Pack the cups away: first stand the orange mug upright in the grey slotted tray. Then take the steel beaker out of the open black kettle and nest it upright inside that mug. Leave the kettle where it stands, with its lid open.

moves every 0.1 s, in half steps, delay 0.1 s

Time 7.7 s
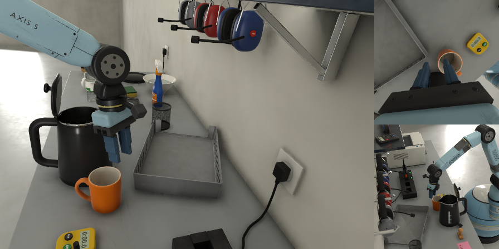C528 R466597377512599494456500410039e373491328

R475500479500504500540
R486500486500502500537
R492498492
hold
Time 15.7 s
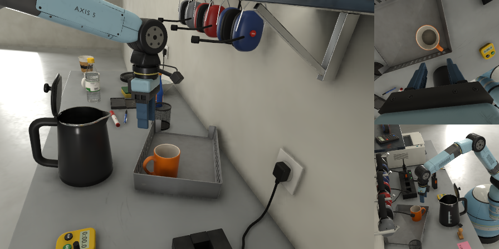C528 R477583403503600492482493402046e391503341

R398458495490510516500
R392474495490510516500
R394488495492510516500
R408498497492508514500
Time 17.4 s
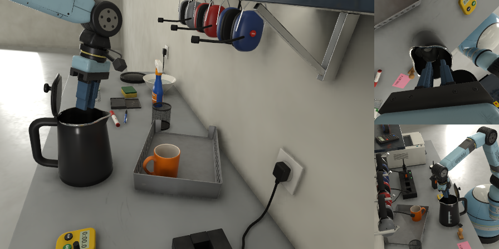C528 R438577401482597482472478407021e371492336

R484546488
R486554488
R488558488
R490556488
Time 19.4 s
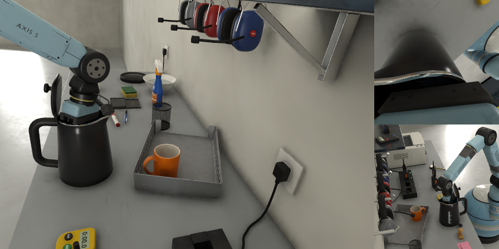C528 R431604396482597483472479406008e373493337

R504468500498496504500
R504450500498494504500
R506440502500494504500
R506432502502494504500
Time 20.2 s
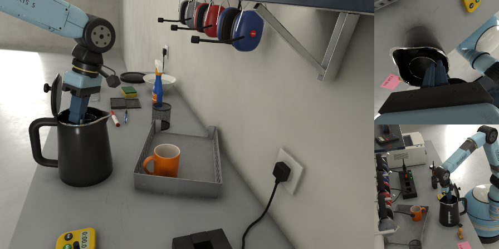C528 R433583397479596483480478405006e371491333

R502422502504498502500
R502418502
R504412500502500500500
R508410502502502498500
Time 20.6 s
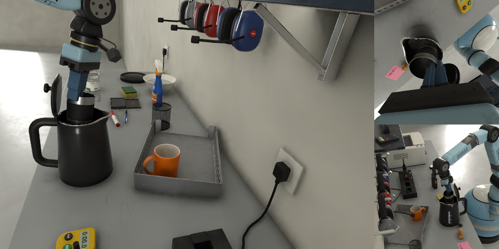C528 R434566398478596484481480404006e368490331

R522418499502508498500
R552448501504526496500
R582478500506546492500
R598502499508556490500
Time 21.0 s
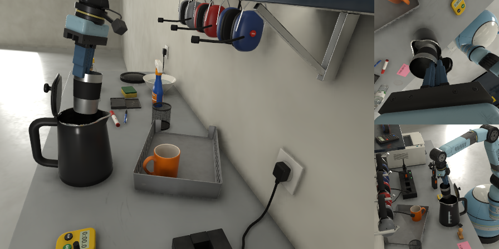C528 R441552398479597489468483407006e368490331

R602514501508558488500
R602532505508558488500
R600546509506558488500
R598556511508558488500
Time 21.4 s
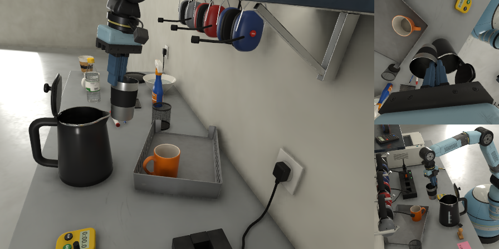C528 R462557399485599502431491428006e378495334

R594560511508556488500
R586560512506554488500
R576558512506548490500
R552550511506538490500
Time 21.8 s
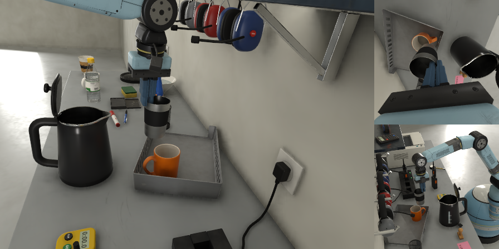C528 R481570401495599510408500460006e387500339

R528540505504528492500
R508528506502518496500
R502518502502510498500
R500510502502506498500
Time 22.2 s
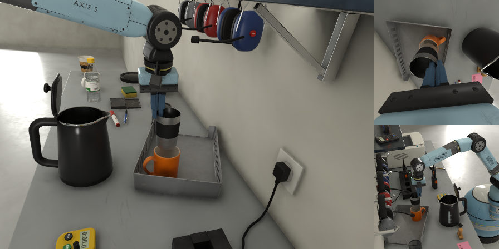C528 R487578403501599512403504478006e390503342

R500504500
R500502500500502500500
hold
hold
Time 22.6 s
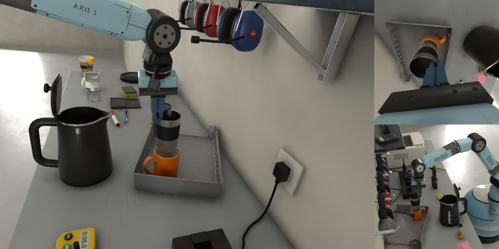C528 R487580403502599513402505480006e390503342

hold
R502506498
R504516498
R504524500
R502530500
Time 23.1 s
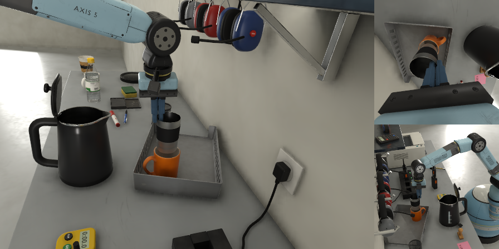C528 R487582403502599513402505480006e390503342

R500538500
R500542498
R500542500e510506498
R500542500
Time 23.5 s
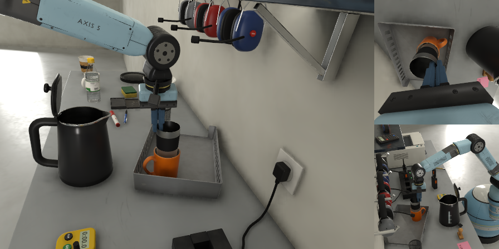C528 R487590403502599513402505480006e392504343

R500542498
R500540498
R500536498
R500530500
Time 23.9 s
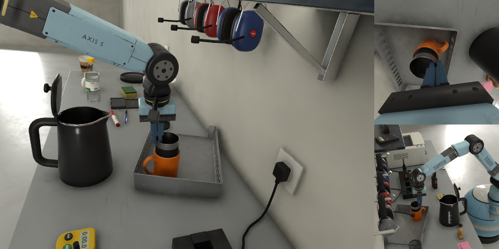C528 R487599403502599513402505480006e394506343

R500522500
R500512500
R500506500
R500502498
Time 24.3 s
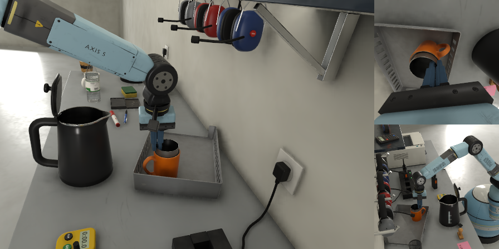C528 R488605403502599513402505480006e396507344

R500500498
hold
hold
R500500500500500500524
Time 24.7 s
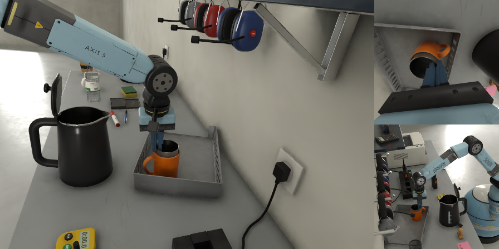C528 R487605403502599513402505480006e396507344

hold
hold
hold
R500498498
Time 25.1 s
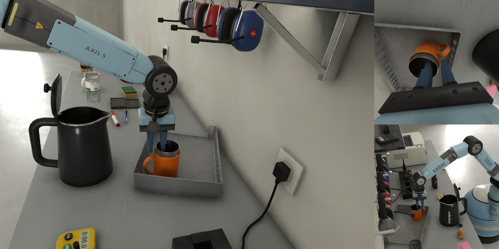C528 R487605403502599513402505480029e396507344

hold
R500490500500500500540
R500474500500500500540
R496452496500500500540
R490430492500500500540
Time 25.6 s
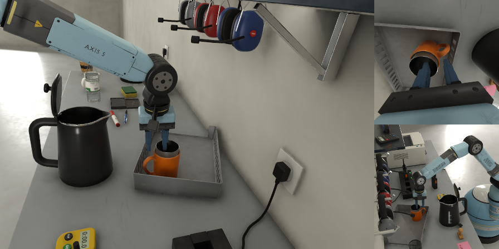C528 R487603403502599513402505480039e395507344

R469422481500500500540
R445428466500500500537
R431440456
R431450458
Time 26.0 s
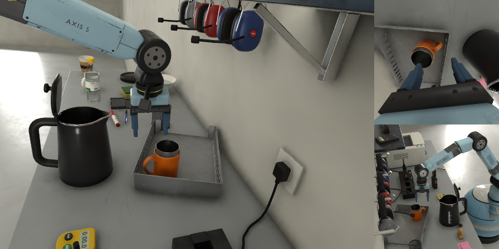C528 R481589399503599513402505480075e386500339

R443462466
R463474475
R482486487
R492494494
